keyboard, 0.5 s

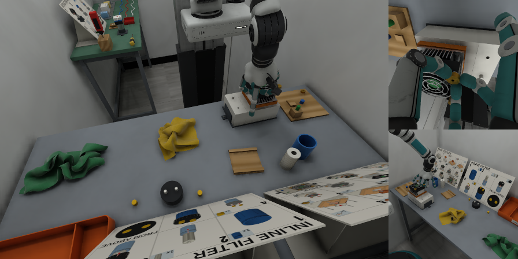R 209 430 534, 16 96 25, -78 -3 63, 18, tips 0 -17 131, 90 -29 144, 15 9 133, -5 16 132, -90 -29 145. Base. Camera 578, -4 76 64, 100 6 0

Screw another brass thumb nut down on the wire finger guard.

> s1 k1 q8 l2 x18 thumb 0 15 -12 index 11 -4 -7 middle -12 -11 -12 ring 6 -14 -11 little -13 -5 -8
